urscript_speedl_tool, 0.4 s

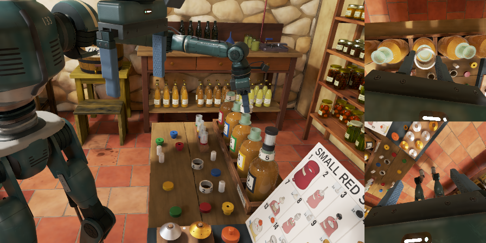R -70 147 447, 0 100 0, -51 0 -86, 110. L 255 414 957, 26 96 -4, -19 1 -98, 45. Base. Camera 655, 1 45 89, 100 -3 0

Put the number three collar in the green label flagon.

speedl(in_tool([0.000, 0.000, 0.000, 0.00, 0.00, 0.00]), a=5) # right
rq_move(0) # right
speedl(in_tool([-0.015, -0.001, 0.058, 0.00, 0.00, 0.00]), a=5) # left
rq_move(154) # left
set_base([0.000, 0.000, 0.000])
